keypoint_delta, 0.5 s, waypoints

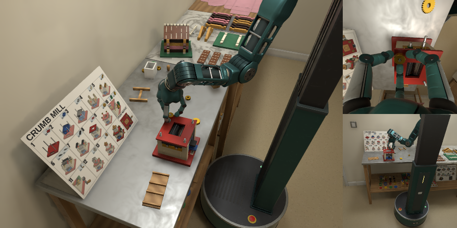R -7 708 738, 0 100 0, 69 0 -73, 33, tips 0 -25 152, 22 12 152, -22 13 152. Base. Camera 1700, 0 69 72, 100 0 0

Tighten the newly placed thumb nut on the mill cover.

R500500500489499475510499528t500500500i500500500m500500500 B500500500
